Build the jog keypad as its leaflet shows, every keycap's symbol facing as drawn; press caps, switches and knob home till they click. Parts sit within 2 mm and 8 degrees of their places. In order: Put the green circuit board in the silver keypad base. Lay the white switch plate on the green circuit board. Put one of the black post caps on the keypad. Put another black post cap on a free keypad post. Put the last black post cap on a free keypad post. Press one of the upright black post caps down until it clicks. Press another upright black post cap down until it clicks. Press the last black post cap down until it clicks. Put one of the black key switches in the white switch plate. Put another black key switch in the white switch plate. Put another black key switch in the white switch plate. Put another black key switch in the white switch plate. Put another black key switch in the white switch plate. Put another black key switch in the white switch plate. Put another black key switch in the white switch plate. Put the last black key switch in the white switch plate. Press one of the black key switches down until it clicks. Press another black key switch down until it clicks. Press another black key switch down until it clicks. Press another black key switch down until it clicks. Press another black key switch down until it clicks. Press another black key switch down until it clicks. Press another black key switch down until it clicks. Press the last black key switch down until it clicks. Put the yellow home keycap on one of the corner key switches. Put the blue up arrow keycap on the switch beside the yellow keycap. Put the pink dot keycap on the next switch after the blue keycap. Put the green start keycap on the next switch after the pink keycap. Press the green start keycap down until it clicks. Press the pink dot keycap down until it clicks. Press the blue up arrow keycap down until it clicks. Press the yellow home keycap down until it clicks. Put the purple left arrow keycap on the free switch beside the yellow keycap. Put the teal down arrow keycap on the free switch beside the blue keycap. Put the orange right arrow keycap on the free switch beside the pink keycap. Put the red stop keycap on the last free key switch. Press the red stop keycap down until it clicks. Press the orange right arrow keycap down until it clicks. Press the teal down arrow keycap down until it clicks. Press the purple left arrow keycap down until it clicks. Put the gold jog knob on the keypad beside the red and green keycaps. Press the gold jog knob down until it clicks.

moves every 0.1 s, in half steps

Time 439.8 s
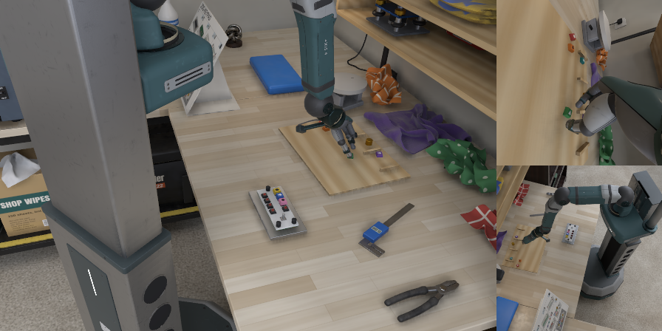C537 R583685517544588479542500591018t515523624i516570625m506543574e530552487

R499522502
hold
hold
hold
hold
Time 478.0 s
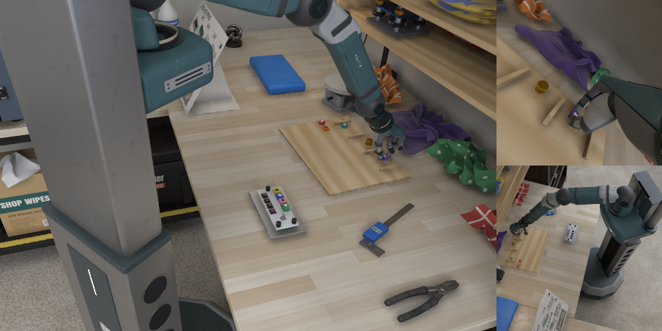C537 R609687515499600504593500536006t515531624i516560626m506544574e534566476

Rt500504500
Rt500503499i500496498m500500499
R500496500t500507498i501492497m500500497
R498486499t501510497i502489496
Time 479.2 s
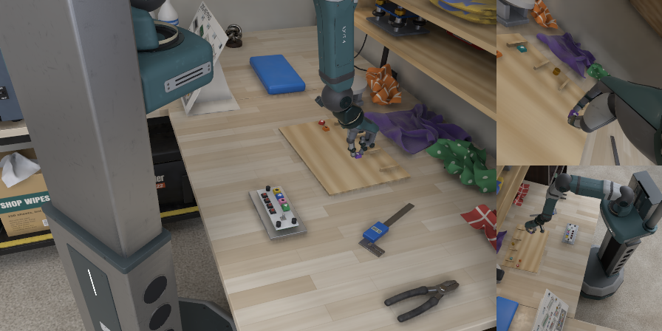C537 R581676500499600505594499535004t515532624i516557626m506544566e536539475

R391500442t502510497m500500497
R391500442500502500500
R394500444500502500500
R395500443m500501498
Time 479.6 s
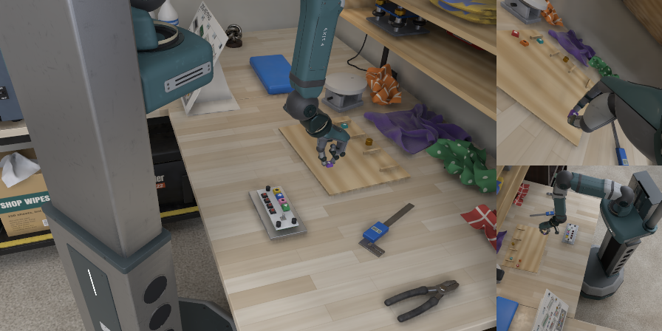C537 R559675489499600505594499533003t516532624i516558626m506544564e536535474

R393500442499504502500
R391502442
R391502442500504500500
R393502442500504500500
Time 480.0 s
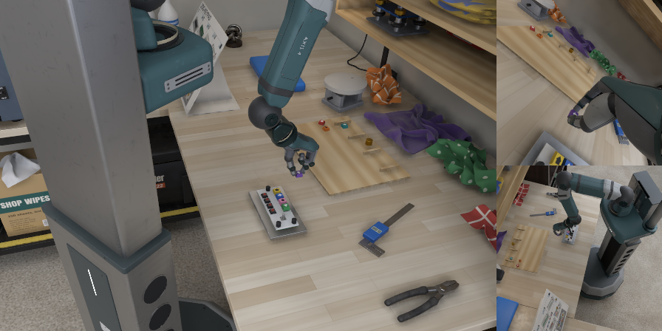C537 R537675477499600505595499531004t516532624i516558626m506545563e537538472

R395502443500506500500
R400506446500506502500
R426514460
R455520476500502500500
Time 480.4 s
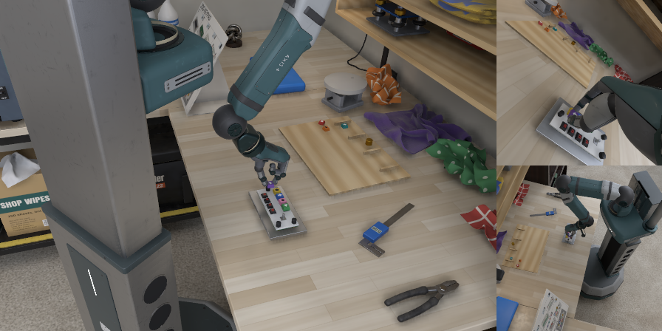C537 R520676468499600505596500528004t516532624i516558626m506545563e539548470

R479518489500502500500
R488512493
R495508497
R498504499
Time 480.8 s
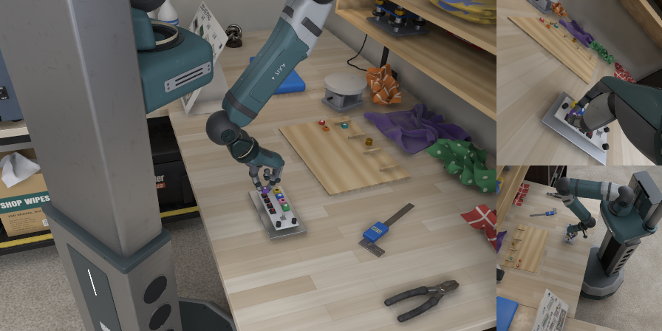C537 R517679466499600505596500527004t516532624i516558626m506545563e539553469

hold
R500500498
hold
hold
R500506502
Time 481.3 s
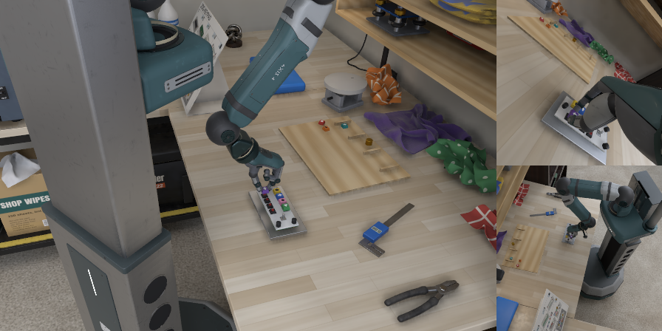C537 R517679466499600505596500527004t516532624i516558626m506545563e539554469

R500510502500498500500
R500510500
R500508500
R500508500500500500500
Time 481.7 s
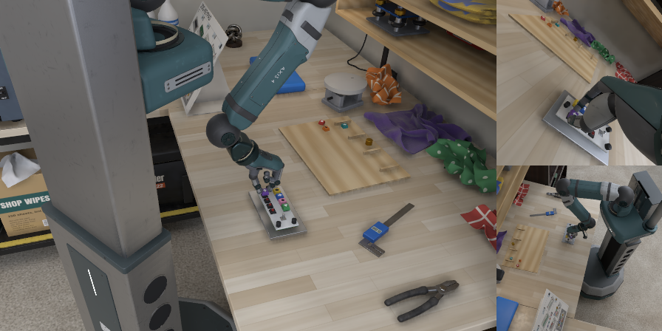C537 R517681466499600504596500527004t516532624i516558626m506545563e539555469

R500508500
hold
R500502500
hold
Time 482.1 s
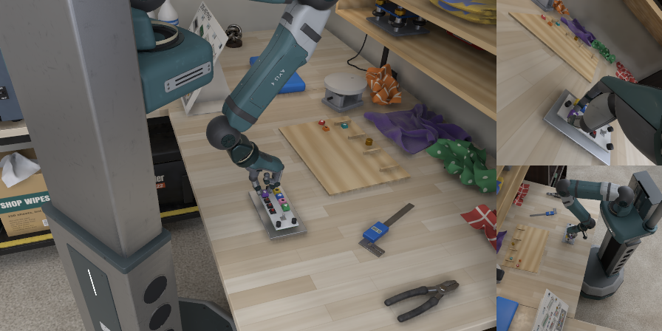C537 R517682466499600504596500527004t516532624i516558626m506545563e538556469

R500502500
hold
hold
Rt500508498i501492497
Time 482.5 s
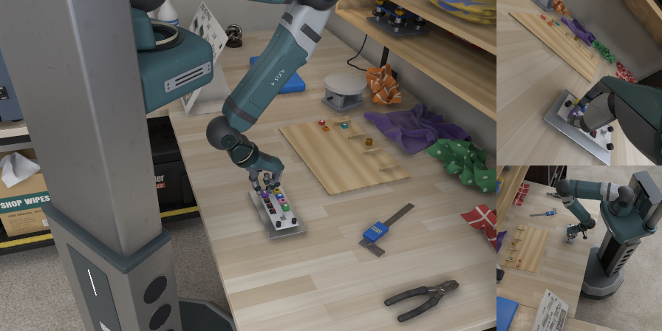C537 R517682466499600504596500527004t516532624i516558626m506545563e538556469

Rt500503499i500497499
Rt500499500i500501500
Rt500497500i500503500
Rt500496500i499504500
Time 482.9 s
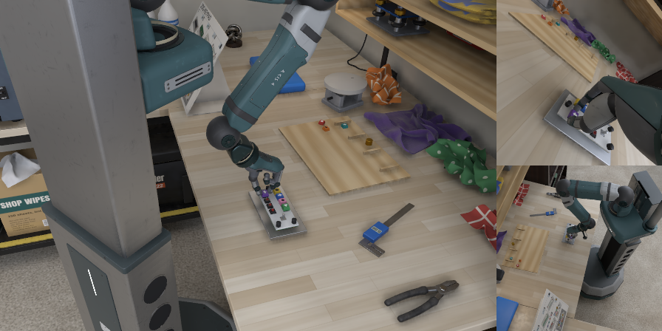C537 R517682466499600504596500527007t516530624i516559626m506545563e538556469

hold
Ri499505500m500500502
Rt500501500
R500496500i500502500m500499507
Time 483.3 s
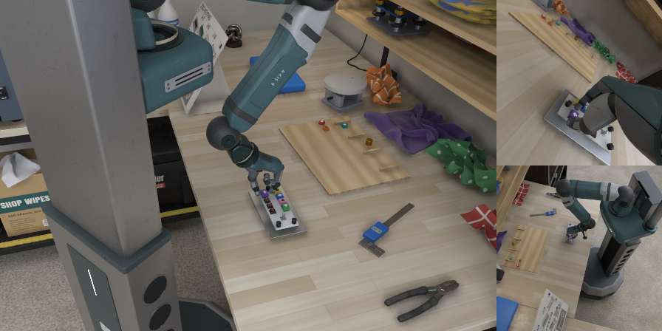C537 R517682466499600504596500527012t515528624i515564626m506545564e538556469

R502484501i500501500m500499504
R509472510500498500500
R529470536504496501500m500500502
R551476566506492501500m500501503
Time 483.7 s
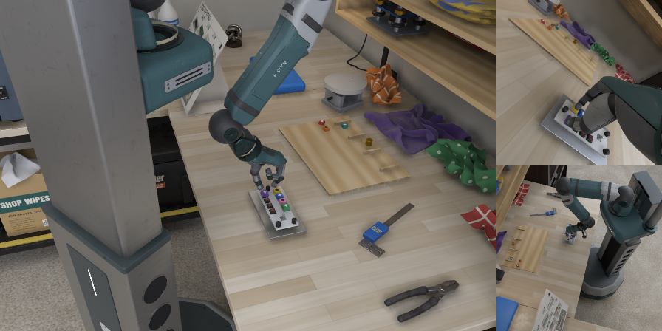C537 R520678469499600505596500529010t516529624i515565626m507544568e538550471

R569488590509492502500m500501504
R578496598509494502500m500500502
R579500602511496501500m500500502
R581500604511498501500
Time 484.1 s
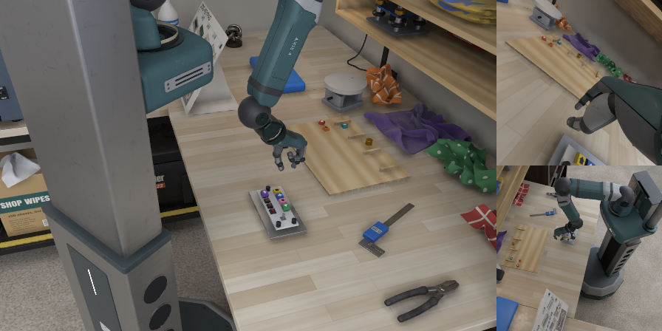C537 R535676488497599512594499533011t516529624i515565626m507544572e533540481

R579500604511500503500m500500502
R579500602511502503500
R579500602511502503500
R578500600511502501500m500499501
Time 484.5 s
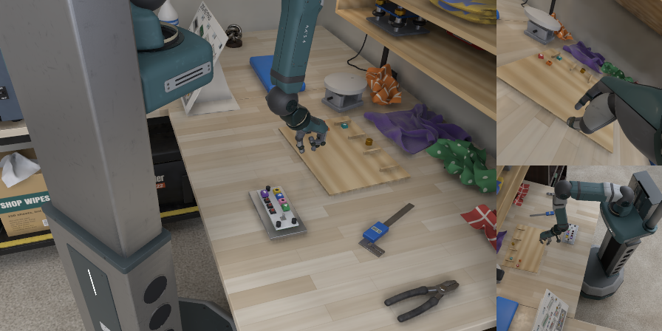C537 R552677509495598519595499532011t516529624i515565626m507544573e529538488

R579500602511504501500
R581502602511506503500
R581502602509506504500
R580502600509506504500
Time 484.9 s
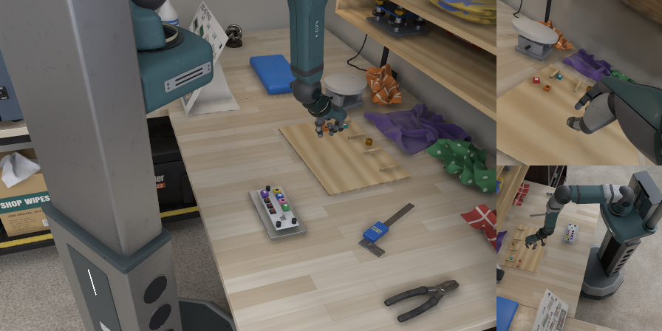C537 R566677528493597525596499529010t516529624i515565626m507543574e527543492

R580502600511506503500
R577506596511508503500
R568514582509506502500
R553522563508504500500
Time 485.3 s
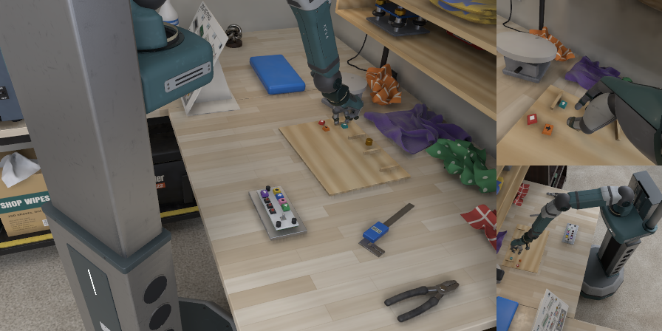C537 R583679551491594532597501525010t516529624i515565626m507543574e525555494

R529518534
R511508510502502500500
hold
R501500498
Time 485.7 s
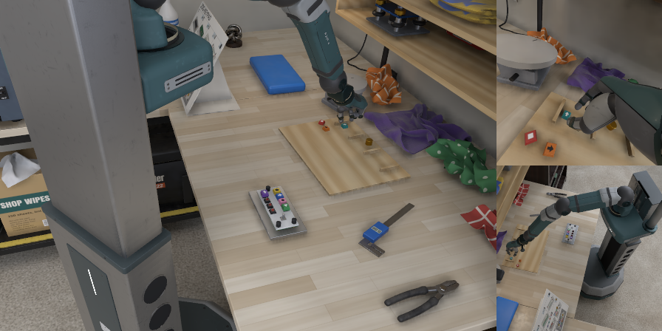C537 R587681555491593534597500524010t516529624i515565626m507543574e524562494

hold
hold
R501514514500498500500t500496500i500504500
R504528526
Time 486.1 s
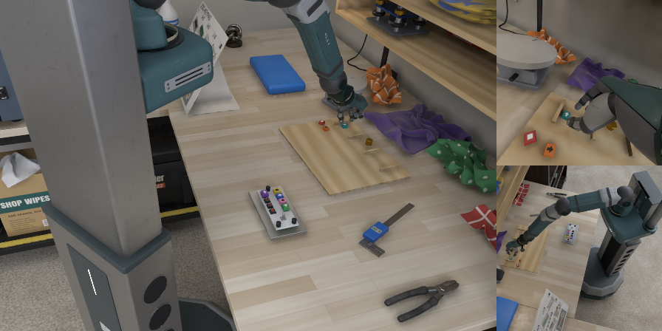C537 R587682556491593534597500524011t516528624i515565626m507543574e523564494

R503534522
R500528508
R498516500
hold
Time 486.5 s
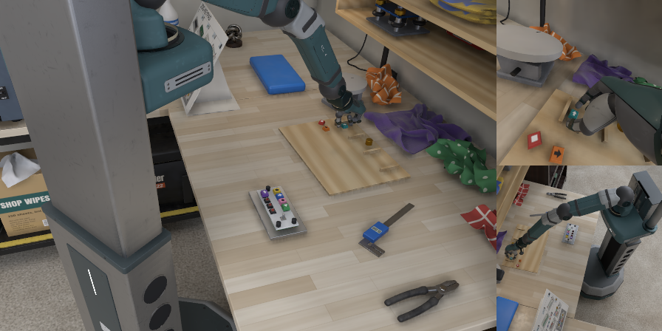C537 R588687559491593534597501525016t515525624i515569626m507543574e521573493

hold
hold
Rt500505500i500494500
hold
Ri500494500
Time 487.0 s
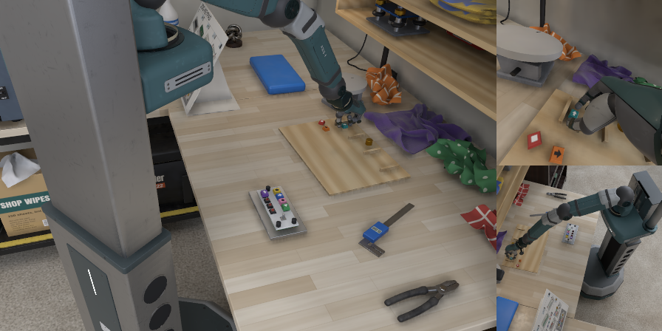C537 R588687559491593535597500525011t516528624i515565626m507543574e521573493

Rt500504500i501493500
Ri501494500
Rt500503500i501493500
Rt499500500i500497499
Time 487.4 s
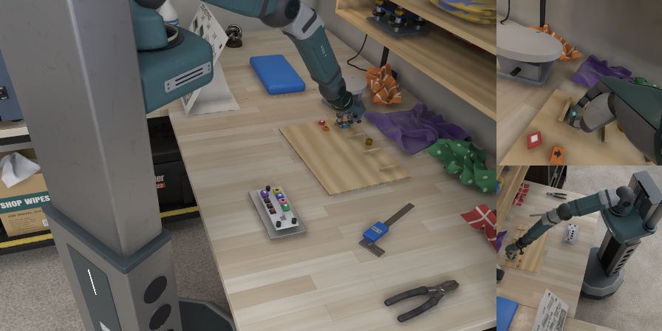C537 R588687559491593535597500525005t516531624i516559626m507543574e521573493

Rt500503499i501495498m500500499
Rt500504499i500496498m500500497
R501500498t500506499i500495499
R502500493m500500497
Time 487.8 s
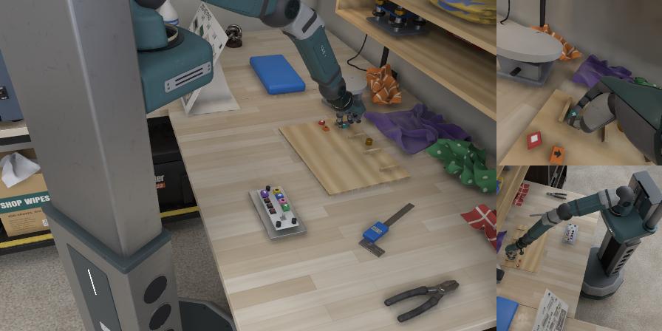C537 R588687559491593535597500525005t515531624i516558626m507544572e521573493

R501500487i501495499m500500497
R500500484500502500500
R502500481
R502500485500502500500
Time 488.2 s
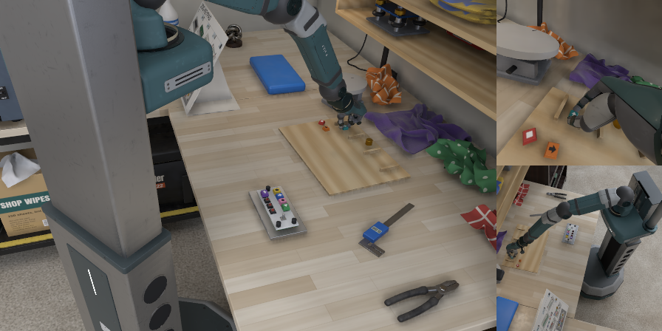C537 R588687556492593535597500524004t515531625i516558626m507544569e522571493

hold
hold
hold
R500502498509510502500
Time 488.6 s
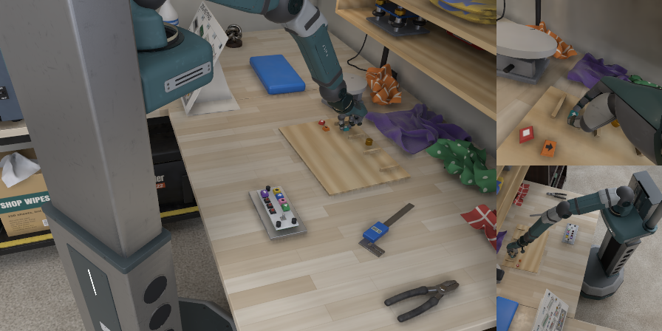C537 R588687555492593535597500523004t515531625i516558626m507544569e522570493

R499504496517518504500
R497504495524524504500
R497506495528524504500
R497506495527522502500
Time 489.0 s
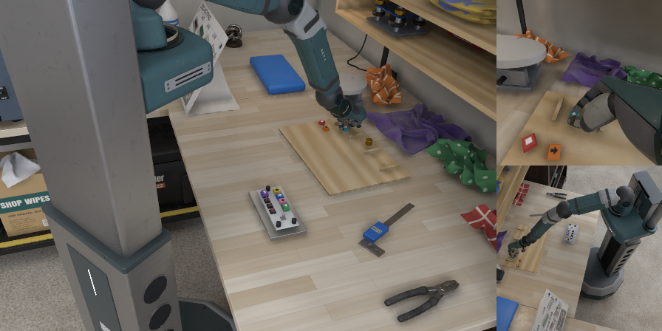C537 R588687555495587549600500509004t515531625i516558626m507544569e523571492

R499506496523518501500
R500504498513510501500
hold
hold
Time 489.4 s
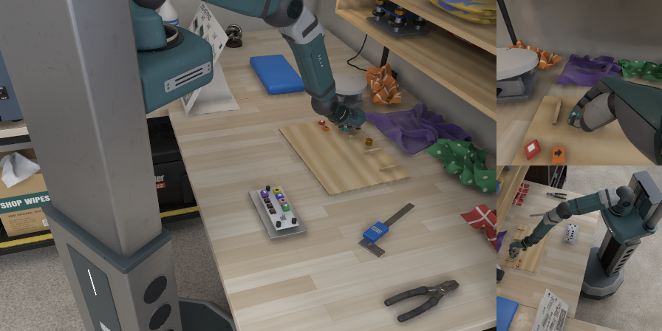C537 R588688555499581558600500501004t515531625i516558626m507544569e522572492

Rt501504499i500497499m500500499
R500500500t500501500i500499500m500500499
Rt500499500i500501500m500500501
R500498500500498498500t500496500i500503500m500500501
R500492502489492499500t500495500i500505500
R501486506477482499500t500489500i499514499m500500502
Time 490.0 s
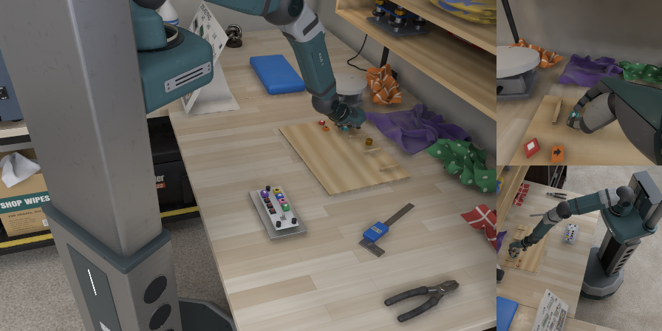C537 R588687555498584555600500504010t515527625i516562626m507544569e523571492

R504484507468474497500t500494500i499511499
R504484507464468495500i499507499m500500502
R502488508463462491500t500501500m499500502
R500492508460456489500m499500502
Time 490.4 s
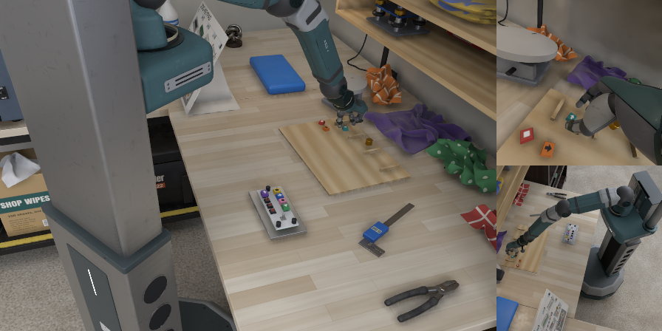C537 R588685555492594534597499525020t515522625i515571625m507544572e523567493

R500496510459448485500m500500502
R499498511460442481500m500500502
R496498509463440476500
R494498508464438472500
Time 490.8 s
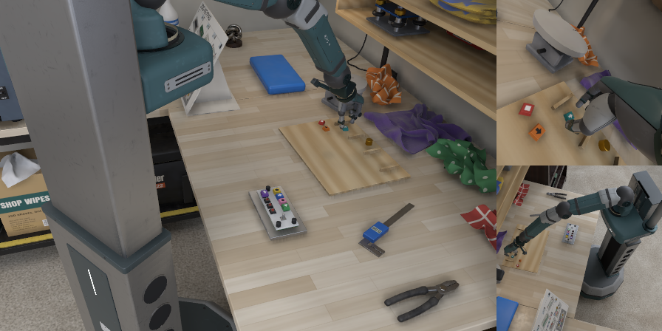C537 R588684556500600501577499564019t515523625i515571625m506543574e522568494

R493500506467436467500
R491502506471438464500
R491502504476444463500
R492502502481450464500
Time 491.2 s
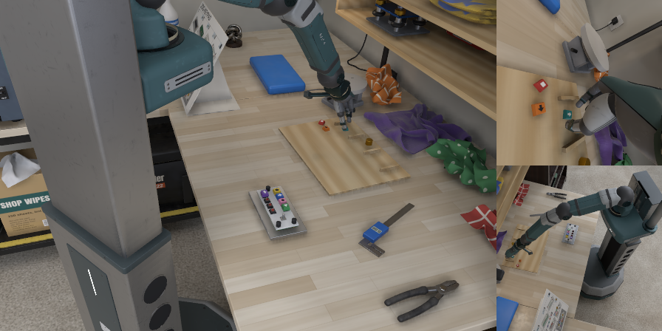C537 R588684556528595487543499590019t515523625i515571625m506543574e520568496

R492506500485458465500
R492512500487462464500
R491518498490468467500
R493518498493476471500
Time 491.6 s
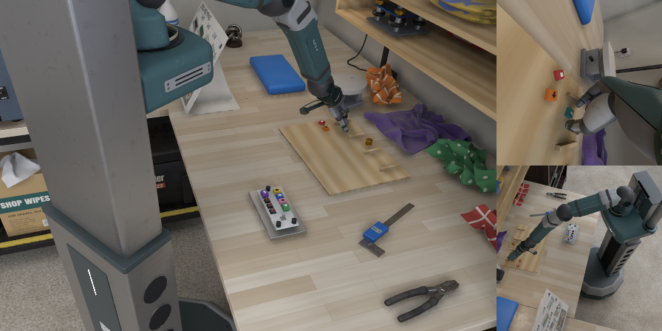C537 R587686556553584489519500598019t515523625i515571625m506543574e519568498

R498510499498486482500
hold
R500502500
hold
R500500500500502502500
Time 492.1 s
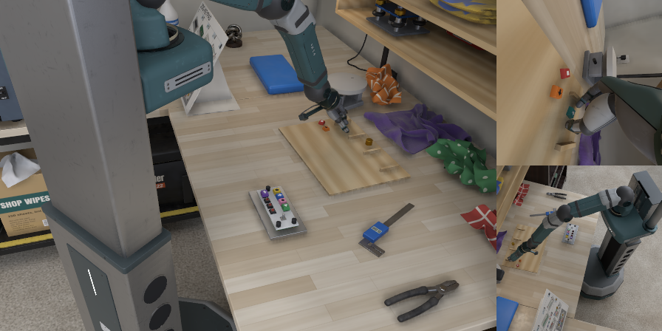C537 R587687556558581491515500599019t515523625i515570625m506543574e518570497

R498490499503510512500i501500501
R498480499504520524500
R502480500508528533500
R506490501511536536500i500499500
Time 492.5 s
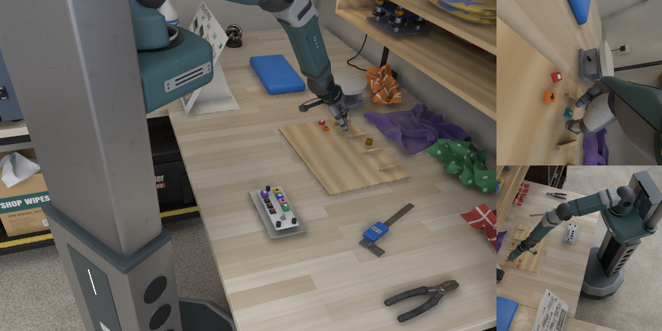C537 R586685556545588488527499596019t515523625i516571626m506543574e519566498

R508506500513538536500
R508516498512534530500
R504514499506522517500
hold
